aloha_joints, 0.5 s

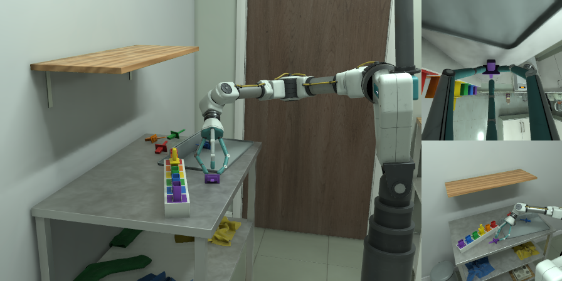R joints 82 38 -78 93 120 -62 -119, 600 38 38, -17 76 -63, -91 12 39, 34, tips 0 -23 199, 20 12 200, -20 11 200. Torso joints 261. Base. Camera 292 1532 567, 20 -94 -27, -98 -21 1
[1.438, 0.671, -1.367, 1.630, 2.102, -1.084, -2.078, 0.19, 0.000, -0.023, 0.199, 0.020, 0.012, 0.200, -0.020, 0.011, 0.200, 0.261, 0.000, 0.000, 0.000]

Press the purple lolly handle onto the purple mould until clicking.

[1.421, 0.667, -1.390, 1.626, 2.094, -1.052, -2.093, 0.19, 0.000, -0.023, 0.199, 0.020, 0.012, 0.200, -0.020, 0.011, 0.200, 0.261, 0.000, 0.000, 0.000]
